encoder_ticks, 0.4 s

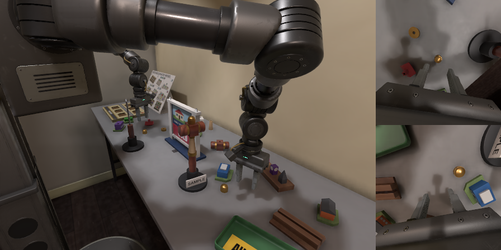R joints 83 43 -124 92 -51 -6 -51, 486 -370 52, 1 0 -100, -15 99 0, 46. L joints 88 42 -122 111 -58 -13 82, 436 310 101, 0 0 -100, -96 -28 0, 46. Torso joints 814. Camera 15 -683 489, 55 74 -39, 80 -61 -3
2991,2538,633,3090,1471,1975,1472,46,3045,2528,657,3308,1382,1899,2979,46,814

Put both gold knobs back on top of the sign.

2992,2539,633,3091,1471,1975,1472,46,2977,2511,640,3235,1445,1874,2946,45,814
